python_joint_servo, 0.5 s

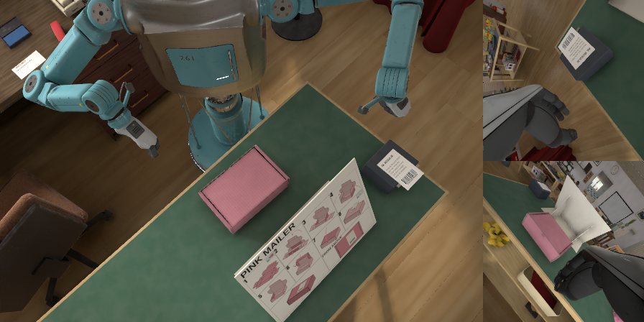R joints 54 53 -43 137 63 -81 18, 399 -158 975, 4 -6 -100, 65 76 -2, 0, tips 14 41 123, 21 51 125, 4 49 124. L joints 25 102 -27 112 81 -96 67, 285 532 969, -59 -16 -79, -38 -80 46, 29, tips 15 -25 125, 21 -69 125, 4 -68 125. Torso joints 289. Base. Camera 846 185 1949, -38 -7 -92, 2 100 -9
right.servo_j([0.934, 0.926, -0.747, 2.399, 1.099, -1.418, 0.312])
right.gripper.move(0.000)
right.move_thumb(0.014, 0.041, 0.123)
right.move_index(0.021, 0.051, 0.125)
right.move_middle(0.004, 0.049, 0.124)
left.servo_j([0.429, 1.774, -0.479, 1.953, 1.413, -1.678, 1.175])
left.gripper.move(0.029)
left.move_thumb(0.015, -0.025, 0.125)
left.move_index(0.021, -0.069, 0.125)
left.move_middle(0.004, -0.068, 0.125)
torso.move(0.289)
base.move(0.000, 0.000, 0.000)

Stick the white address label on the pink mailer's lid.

right.servo_j([0.932, 0.930, -0.745, 2.399, 1.102, -1.416, 0.310])
right.move_thumb(0.015, 0.043, 0.123)
right.move_index(0.021, 0.048, 0.124)
left.servo_j([0.432, 1.777, -0.481, 1.959, 1.415, -1.676, 1.181])
left.move_index(0.021, -0.069, 0.126)
left.move_middle(0.004, -0.069, 0.125)
base.move(0.002, 0.058, -0.160)
